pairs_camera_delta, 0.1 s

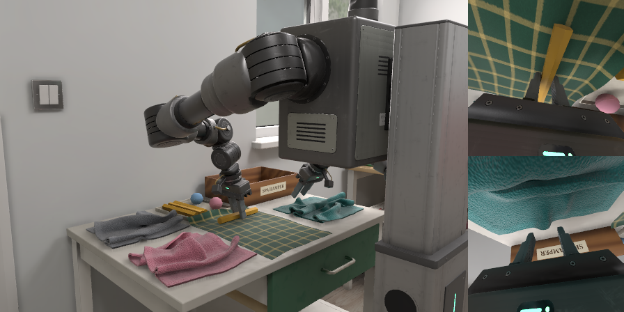R 247 140 1484, -38 74 55, -74 11 -66, 45. L 18 190 1277, 20 92 34, -69 -11 71, 22. Base. Camera 410, 0 -99 -15

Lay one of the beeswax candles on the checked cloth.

R: position x=+0 y=+0 z=+0 | L: position x=+0 y=+2 z=+0 rotation rx=+0.0 ry=-0.1 rz=+0.0 grip=-22 | base forward=+0 left=+0 turn_left=+0.0
